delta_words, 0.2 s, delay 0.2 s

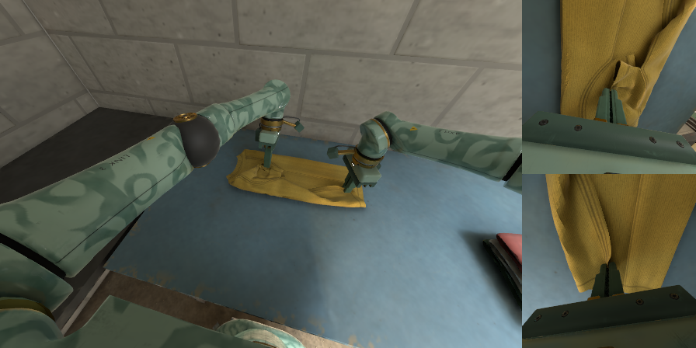R 271 460 342, -1 100 0, -5 0 100, 3. L 22 445 435, -7 95 -30, -22 -31 -92, 2. Base. Camera 1298, 0 76 65, 100 0 0

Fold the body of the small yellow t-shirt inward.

R right 1 near 4 close 3 L right 0 close 2 B500500500
